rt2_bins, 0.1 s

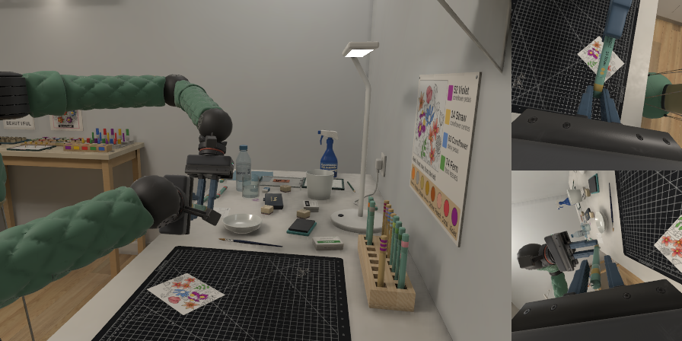R 710 37 188, -2 94 -34, 1 -34 -94, 28. L 708 133 161, 1 -50 -87, -100 -2 0, 15. Base. Camera 997 -750 457, -18 96 -22, 98 19 0

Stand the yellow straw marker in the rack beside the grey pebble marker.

0 128 120 131 128 128 128 189 130 133 126 128 126 127 255 128 128 128
